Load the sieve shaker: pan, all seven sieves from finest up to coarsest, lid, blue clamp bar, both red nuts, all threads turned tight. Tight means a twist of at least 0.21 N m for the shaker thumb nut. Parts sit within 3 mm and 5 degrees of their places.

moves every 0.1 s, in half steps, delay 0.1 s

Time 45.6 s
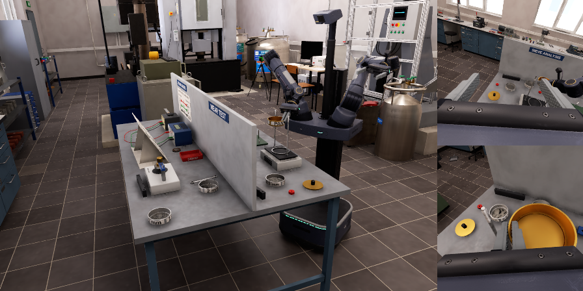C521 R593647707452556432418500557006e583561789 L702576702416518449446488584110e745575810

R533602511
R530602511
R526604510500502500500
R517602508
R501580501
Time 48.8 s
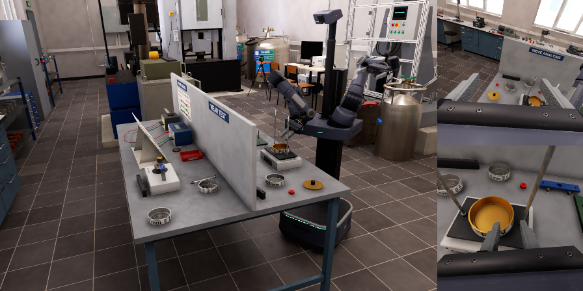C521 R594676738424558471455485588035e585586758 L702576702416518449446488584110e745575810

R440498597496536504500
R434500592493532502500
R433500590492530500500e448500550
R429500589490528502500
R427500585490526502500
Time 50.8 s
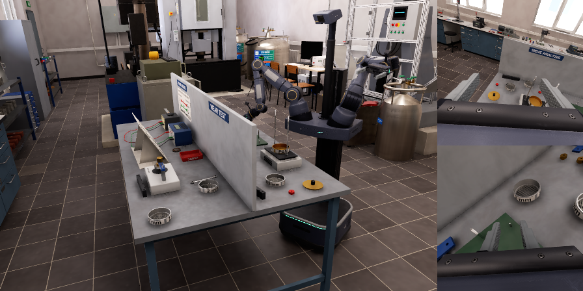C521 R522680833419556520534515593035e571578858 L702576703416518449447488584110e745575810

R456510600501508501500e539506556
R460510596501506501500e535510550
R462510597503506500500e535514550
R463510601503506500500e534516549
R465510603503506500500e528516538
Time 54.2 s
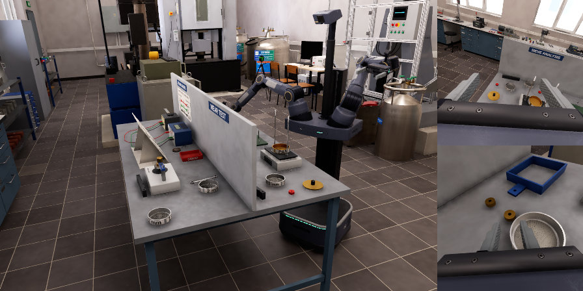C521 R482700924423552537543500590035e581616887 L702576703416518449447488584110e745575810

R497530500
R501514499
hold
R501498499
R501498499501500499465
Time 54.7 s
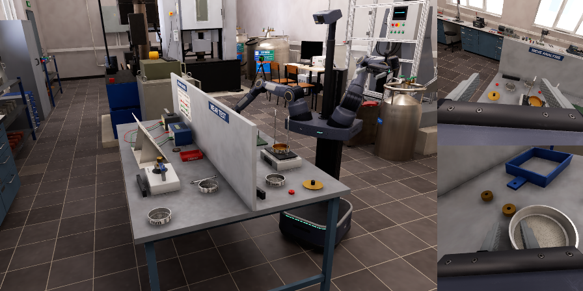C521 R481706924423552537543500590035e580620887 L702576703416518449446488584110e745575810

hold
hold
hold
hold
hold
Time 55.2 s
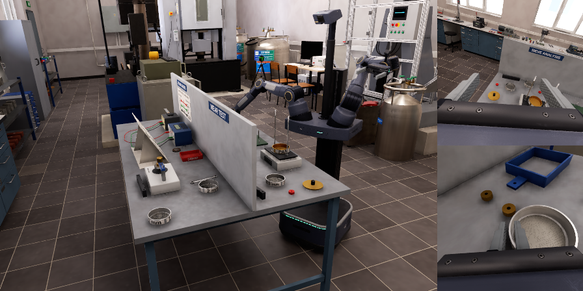C521 R481706924423552537543500590007e580620887 L702576703416518449446488584110e745575810

hold
hold
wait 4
R501498501
hold
hold
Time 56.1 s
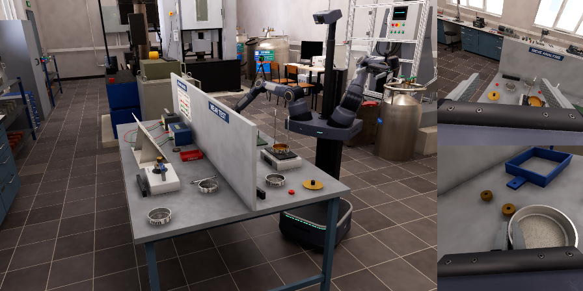C521 R481706924423552537543500590007e580620887 L702576703416518449446488584110e745575810

hold
R502474489500498500500
R506448476
R510434450501494501500
R515434420501490501500
R519446404500488500500
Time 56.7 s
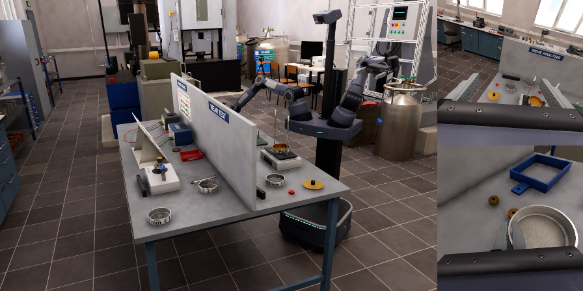C521 R483695917421551534540500592007e582606886 L702576703416518449446488584110e745575810

R519454394500488500500
R519462394500488500500
R521464390500488500500
R519466391500486500500
R519468388500486500500
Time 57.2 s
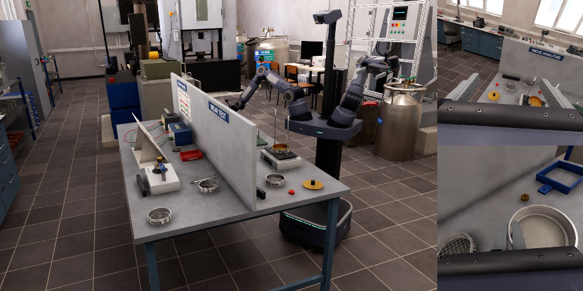C521 R489684889418552526530500595007e582589879 L702576703416518449446488584110e745575810

R522472391500488500500
R524474392500488500500
R528476394500488500500
R534476396500488500500
R539478393500490500500
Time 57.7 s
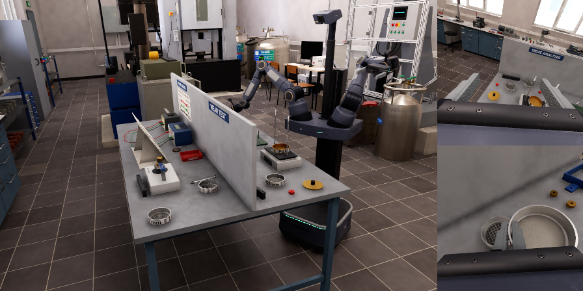C521 R496677860416552516519500598007e580580871 L702576703416518449446488584110e745575810

R542480398500490500500
R547482400501490501500
R553482402501492501500
R555484402500492500500
R558486405500492500500
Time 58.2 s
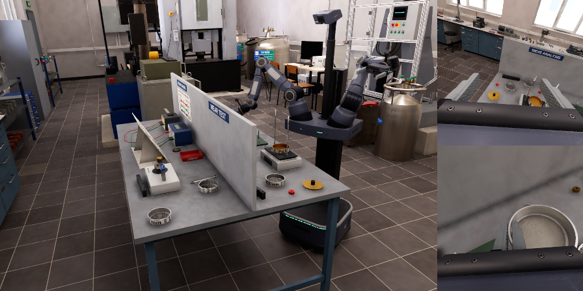C521 R508672832415551509510500599007e577576863 L702576703416518449446488584110e745575810

R561488407500494500500
R563488409500494500500
R566490411500494500500
R569490411500494500500
R570492412
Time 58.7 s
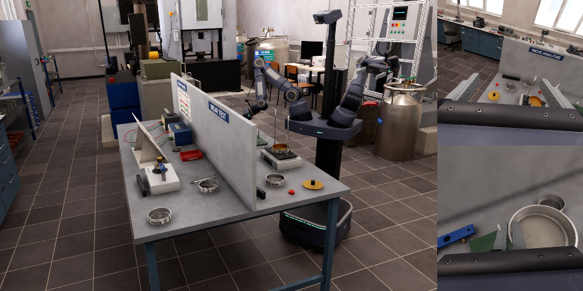C521 R526669808414551504504500600007e567580853 L702576703416518449446488584110e745575810

R572492417500496500500
R573492418500496500500
R573494421500496500500
R576496421
R579496420500498500500e470536350
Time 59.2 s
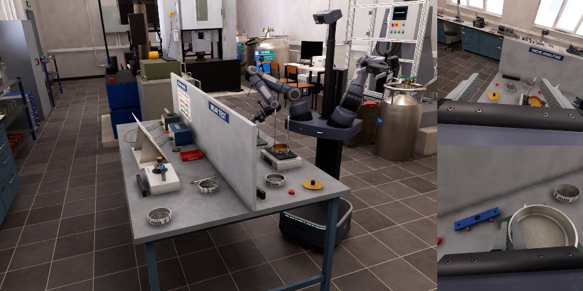C521 R546668785415552500500500600007e551594828 L702576703416518449446488584110e745575810

R579496423501498501500e499504330
R581496425501498501500e526486327
R581496425500496500500e549478340
R582496423e565472355
R582496423501496499500e583466371
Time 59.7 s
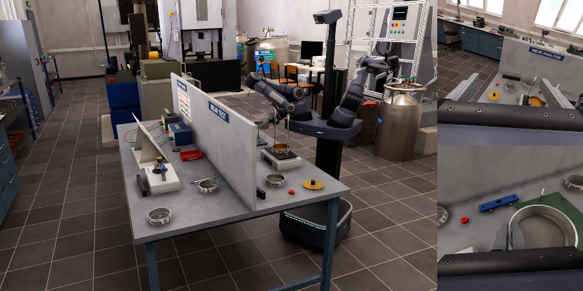C521 R567667765414551498498500600007e560591784 L702576702416519449446488584110e745575810

R582496423501494499500e594462388
R582498423500494500500e604460402
R581500422500492500500e610460419
R579498420499490499500e614460435
R579498420499486499500e612464450
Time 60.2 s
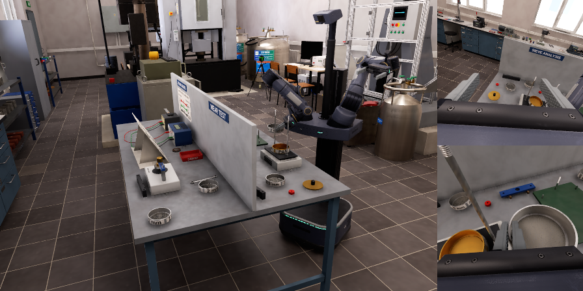C521 R589667744414551494493500600007e588581759 L702576702416518449446488584110e745575810

R578500419500482500500e588488458
R573500418500480500500
R563502420500474500500
R551506425500466500500
R531508439499462499500
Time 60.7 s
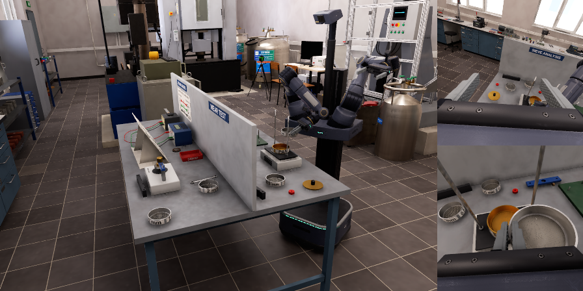C521 R609667722417551478474500597007e606581750 L702576702416518449446488584110e745575810

R510508458499460499500
R490508475500462500500e467498513
R481508486500462500500e451502518
R474512487500462500500
R472512489500462500500
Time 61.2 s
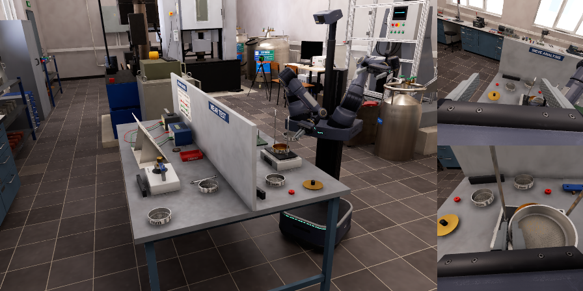C521 R609670712431552450442500581007e598581753 L702576702416518449447488584110e745575810

R468514488500462500500
R462518488500464500500
R462520488500472500500
R465518491500482500500
R478510494
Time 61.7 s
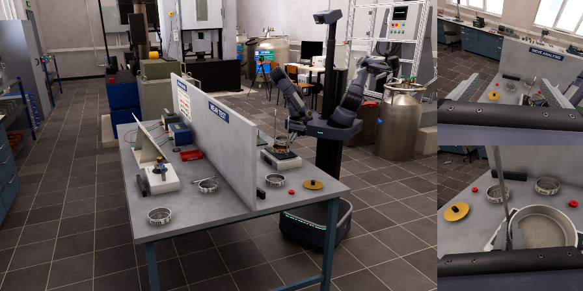C521 R600675708449552431420500560007e586581761 L702576702416518449447488584110e745575810

R493502499500498500500
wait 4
R499500501
hold
hold
hold
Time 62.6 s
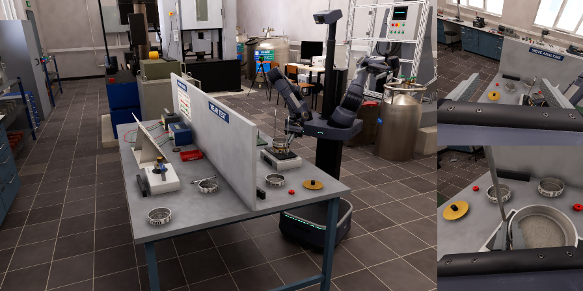C521 R598676708450552430419500558007e585581761 L702576702416518449446488584110e745575810

R500508503
R500518503501500499500
R500520503
R499516501500500500511
hold
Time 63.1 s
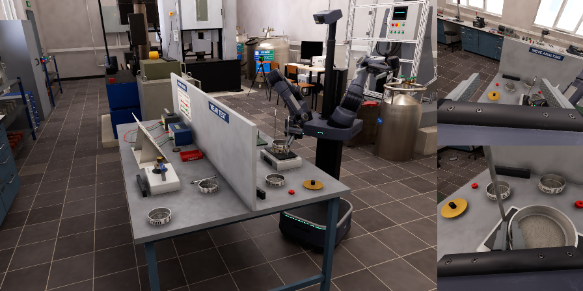C521 R598680708451552430419501558007e585584759 L702576702416518449446488584110e745575810

R500504503
hold
hold
hold
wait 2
R500476500
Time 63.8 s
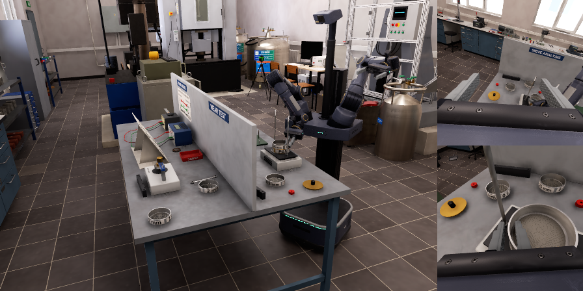C521 R598681708451552430419501558018e585585759 L702576702416518449446488584110e745575810

R499450501500500497517
R500424506501496496500
R499412510501494496500
R498400511501492493500
R498396511501490490500
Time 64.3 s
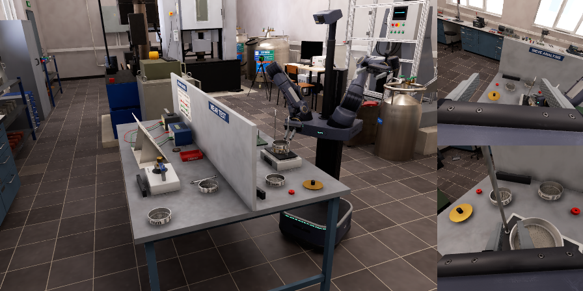C521 R598664709454554429417503556035e585566777 L702576702416518449447488584110e745575810

R498392514501488490500
R495398514502486489500
R482400508504486490500
R466408502504486493500
R443432489503484497500
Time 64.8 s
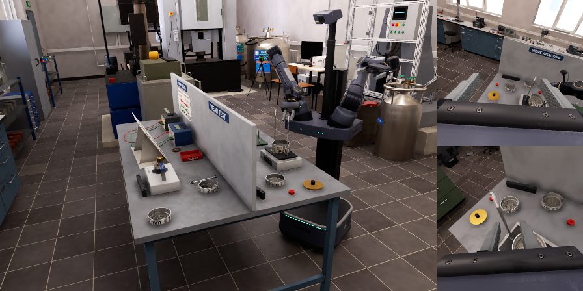C521 R595636712468560426412509546035e593549812 L702576703416518449447488584110e745575810

R419462479501484501500
R406494473502488504500
R403518467502490507500
R405536466502492510500
R409546467501494511500
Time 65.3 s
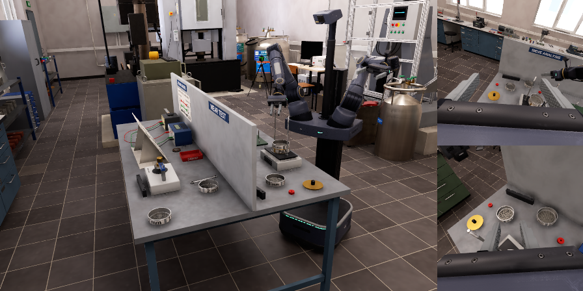C521 R572632705475560424407506535035e587552812 L702576703416518449446488584110e745575810

R418556469499496510500
R422564468500498508500
R432572468499500507500
R442578469497500506500
R447586472496504504500
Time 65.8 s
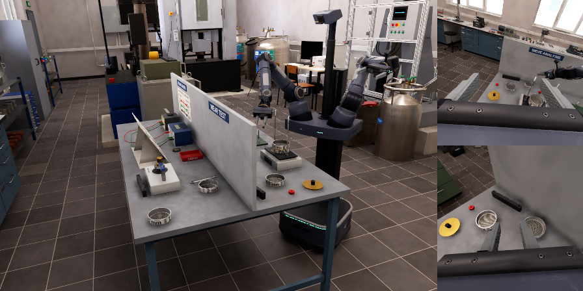C521 R551649696473559424405499533035e567570803 L702576702416518449446488584110e745575810

R455592473495506503500
R466594478493506502500
R472598480493508502500
R479596481494510500500
R486594482494510500500
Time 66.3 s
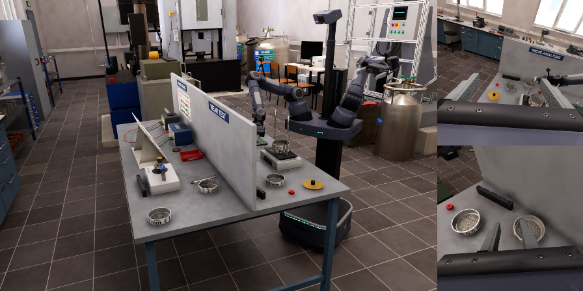C521 R540675689467554423408498538035e551601797 L702576702416518449446488584110e745575810

R494576486494508500500
R497556492496504499500
R498528496499502499500
hold
hold
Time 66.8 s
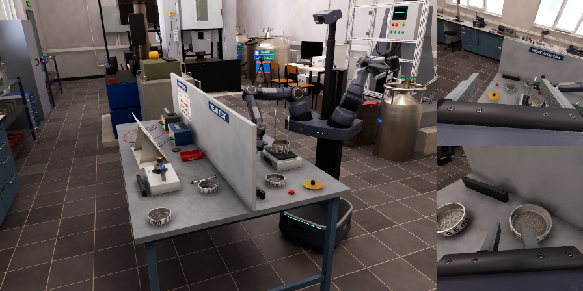C521 R538691686464552423410500543035e549617796 L702576702416519449446488584110e745575810

hold
hold
R492506482
R481514461
R477524450
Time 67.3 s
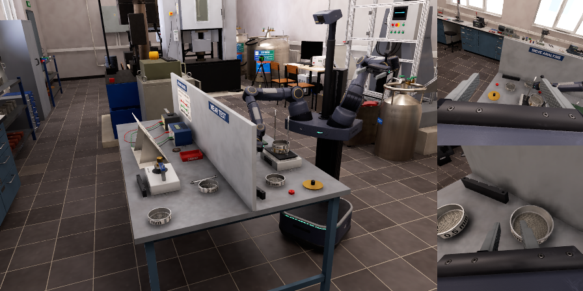C521 R536692682464552423410500543035e550618792 L702576702416518449446488584110e745575810

R477532450
R481540461
R487544475e513542471
R495540488e509536484
R500532497
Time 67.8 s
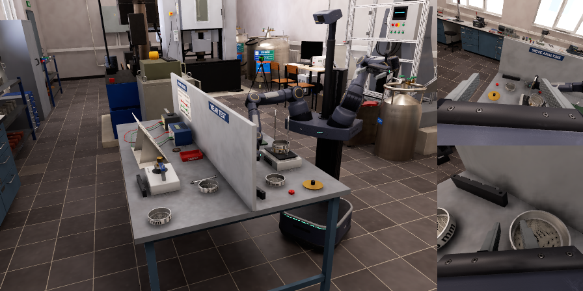C521 R532703673464553423409500543035e553628783 L702576702416519449446488584110e745574810

R500516503
R500502503
hold
R501498501499500501465
hold
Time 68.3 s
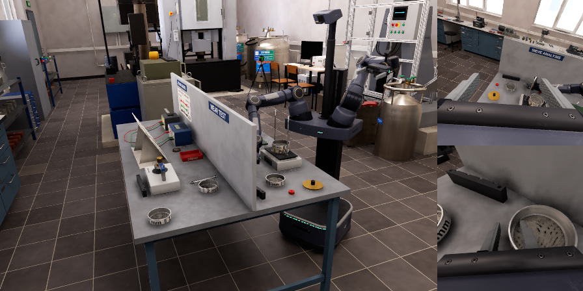C521 R531705673464552423410500543035e553631783 L702576702416518449446488584110e745575810

hold
hold
hold
hold
hold
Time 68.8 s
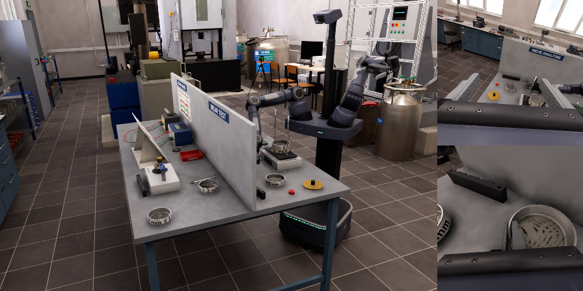C521 R531706673463552423410500543006e553631783 L702576702416518449446488584110e745575810

hold
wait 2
R501470501
R506438503500502500500
R516410503
R524398503
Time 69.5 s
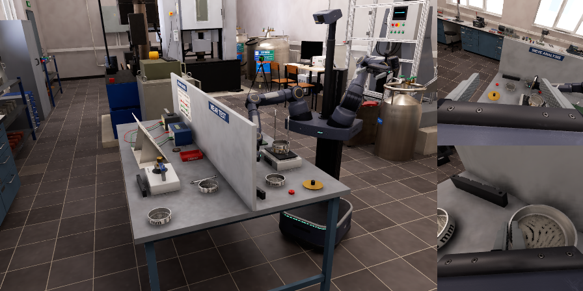C521 R532697673463552423410500543006e553621784 L702576702416518449446488584110e745575810

R531392504500502500500
R536392505
R537394506501502501500e531394501
R540396506501504501500e538396502
R547396510e539406508
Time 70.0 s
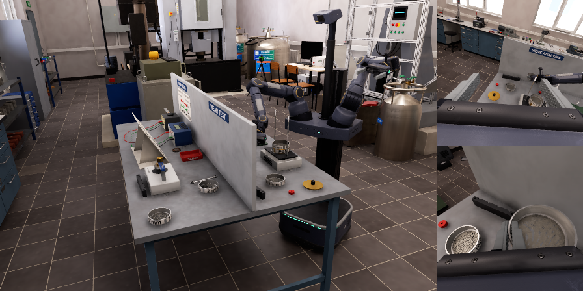C521 R541669674462552424411500545006e559593784 L702576702416518449446488584110e745575810

R550400516500502500500e539412516
R556406521500502500500e542418522
R564412528500502500500e544424526
R569420534500504500500e543430530
R574426540
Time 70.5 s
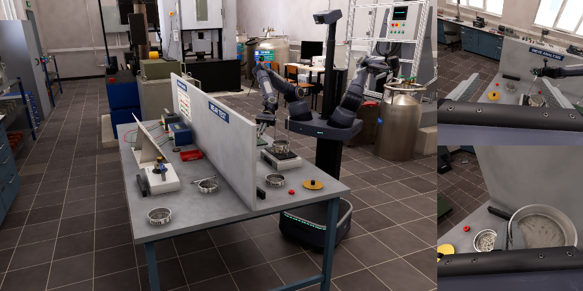C521 R556644680460552425412500548006e570571791 L702576702416518449446488584110e745575810

R580432545500502500500
R579440549500502500500
R581446551500502500500
R585450555500502500500
R587458556500502500500
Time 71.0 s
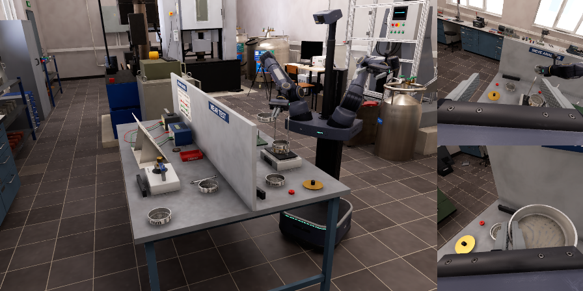C521 R577627693458552426413500550006e582557802 L702576702416518449446488584110e745575810

R590466559500504500500
R588482557
R587500556500504500500
R571532547500504500500
R553564534500504500500
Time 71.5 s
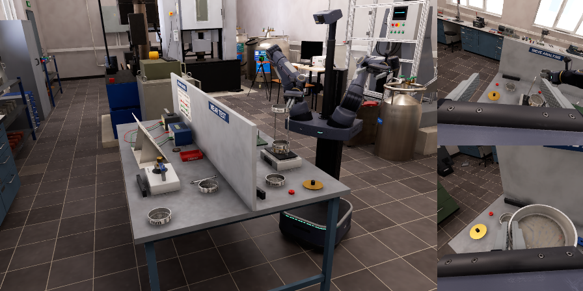C521 R601622708455552427415501553006e591550805 L702576703416518449446488584110e745575810

R526590516500504500500
R509604502500504500500e475552389
R497612497500504500500e472566384
R490608493500504500500e477574396
R483606492501504501500
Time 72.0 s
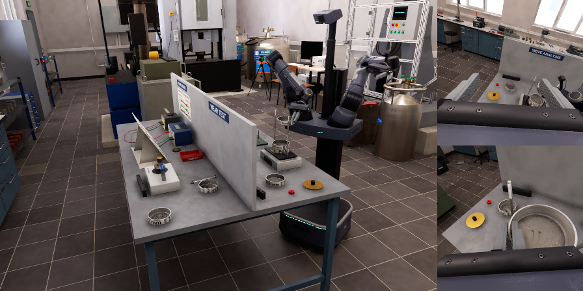C521 R605649711452552429417500556006e585565778 L702576702416518449446488584110e745575810

R475598491501504501500
R471576490500502500500
R473548492
R484524497
R494506500
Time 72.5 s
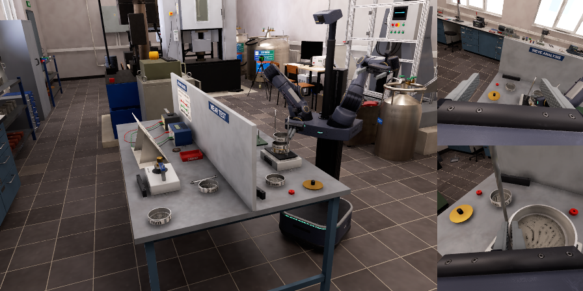C521 R598669708451552430418500558006e581579767 L702576702416518449446488584110e745575810

hold
hold
R499508501
R499518501499500499500
R499520501
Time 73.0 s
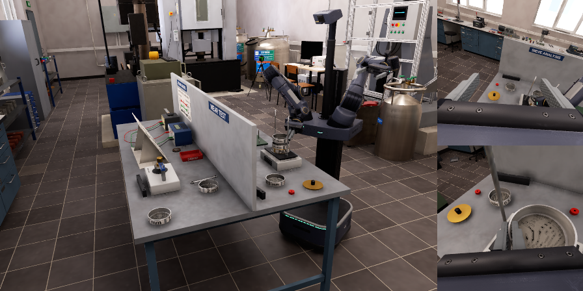C521 R598671708451552430418500558006e580581766 L702576702416518449446488584110e745575810

R500516500500500500512
R501508501
hold
hold
hold
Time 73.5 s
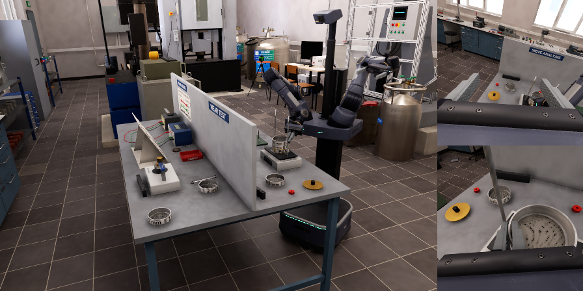C521 R598674708451552430418501558018e580583764 L702576702416518449446488584110e745575810

hold
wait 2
R500476503 L478514491503496494460
R499452510500504500517 L454532480504490490460
R500450543501514496500 L432548471506486484460
R502464579503524494500 L422556465508484483460
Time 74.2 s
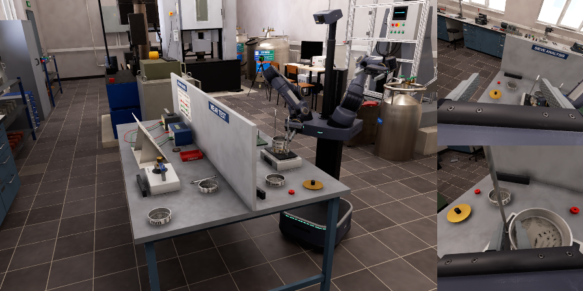C521 R598668710450552431420501560018e581576769 L696581699420524446442489581101e741571809

R497478605505532494500 L416564462506484481460
R486490611507534495500 L417564464506484481460
R467492610510534498500 L417562464506486484470
R446490605514534499500 L417564464506486487500
R431488599517532499500 L416566465506488487500
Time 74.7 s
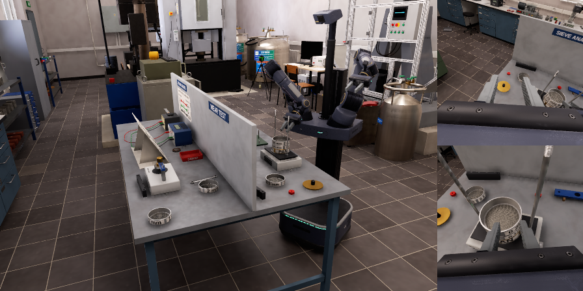C521 R594663737435559451440500580035e581568778 L673598689433540437430495571035e735557797

R419484591517530502500 L417566466506490487500
R412482580513528504500 L420566466505492488500
R406480572507530504500 L420568466505494491500
R404480562501530501500 L420568469503496494500
R401478557497528503500 L419572471503498497500
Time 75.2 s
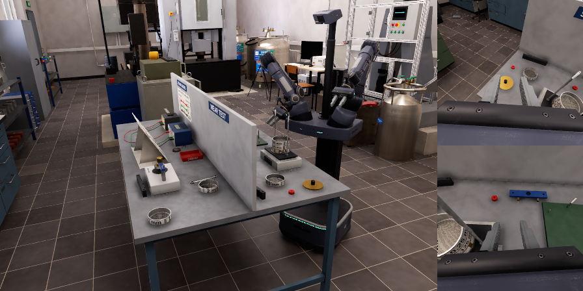C521 R570658759424561478464490593035e579558803 L651616679443551435424499565035e733544757

R401476554495528503500 L419574471503500497500
R402478549492528503500 L423572469501502499500
R401478548490530505500 L425576470e438552326
R406478542490528505500 L429578471501500501500
R424480534492522503500 L432580468
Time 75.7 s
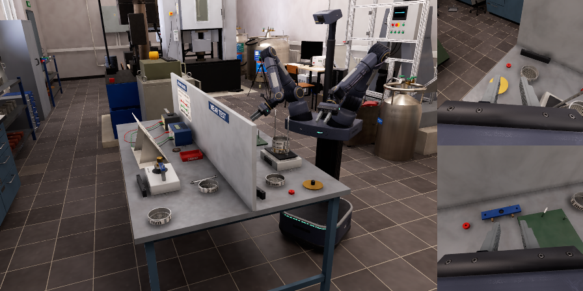C521 R543653772419559495491496599035e583554820 L630637670444553436424499565035e718554708

R445484526493516502500 L432580468
R474492514496508502500 L434580468
R493496505 L433580470
R501498501 L434582468
L434582468
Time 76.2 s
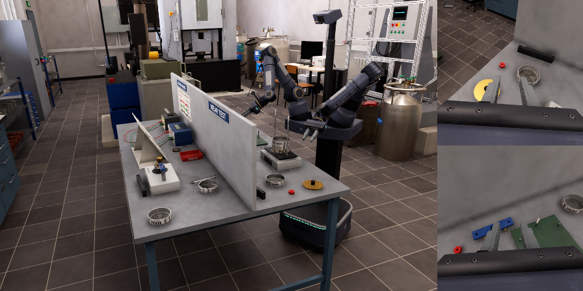C521 R533651777418558500500500600035e584553823 L612659661444553436424499565035e698577684

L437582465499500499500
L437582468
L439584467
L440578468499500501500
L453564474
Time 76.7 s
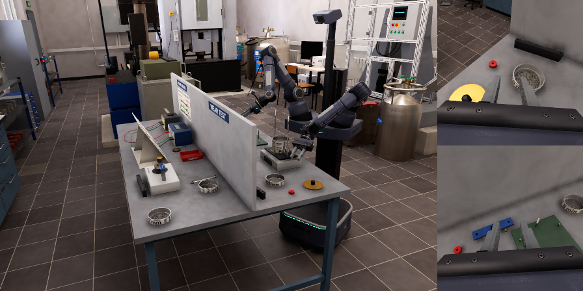C521 R533651777418557500500500600035e584553823 L594682652445553436424500565035e681600677

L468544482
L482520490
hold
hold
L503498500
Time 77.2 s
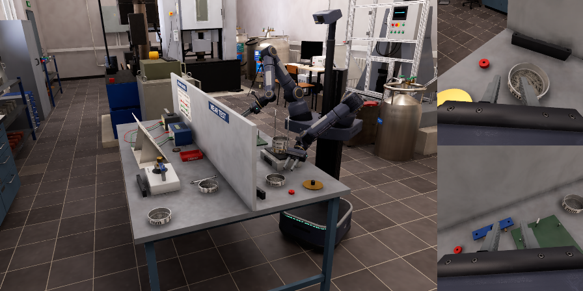C521 R533650777418557500500500600035e584553823 L588691649445553435424500565035e677607676

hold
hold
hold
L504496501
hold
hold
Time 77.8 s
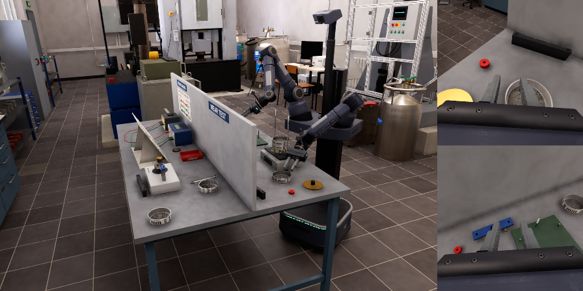C521 R533651777418557500500500600035e584553823 L588691649445553436424500565035e678607676

hold
L516500515
L528504525
L516516512
L494532489
L486548480
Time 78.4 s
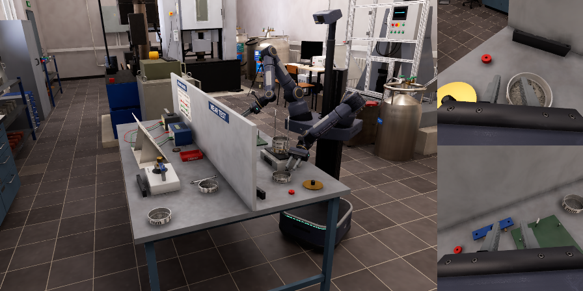C521 R533650777418557500500500600035e584553823 L591693651445553436424500565035e678609675

L488556484
L494548492
L499536499
L501518501
hold
